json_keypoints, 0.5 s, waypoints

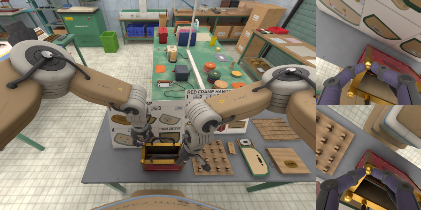R 270 -122 167, 0 0 -100, -51 86 0, 8, tips 0 -13 145, 0 12 145. L 352 69 167, 0 0 -100, 51 -86 0, 7, tips 0 11 144, 0 -12 146. Base. Head 0 48. Camera 93 -1 731, 67 0 -74, 0 -100 0
{"right": {"points": [269.7, -122.2, 286.8, 276.8, -134.1, 166.8, 262.4, -109.9, 166.8], "thumb": [0.0, -12.6, 144.6], "index": [0.0, 12.2, 144.9]}, "left": {"points": [351.5, 69.1, 287.3, 358.6, 57.6, 167.3, 344.7, 81.2, 167.4], "thumb": [0.0, 11.4, 144.5], "index": [0.0, -12.5, 145.7]}, "base": [0.0, 0.0, 0.000], "head": [-0.001, 0.837]}

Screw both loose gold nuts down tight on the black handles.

{"right": {"points": [268.6, -122.8, 284.9, 283.6, -133.0, 164.9, 254.8, -111.8, 164.8], "thumb": [0.0, -16.1, 144.5], "index": [0.0, 15.4, 144.7]}, "left": {"points": [352.0, 69.6, 284.7, 367.2, 58.6, 164.6, 336.1, 81.3, 164.8], "thumb": [0.0, 17.6, 145.4], "index": [0.0, -18.0, 145.8]}, "base": [0.0, -0.2, 0.000]}
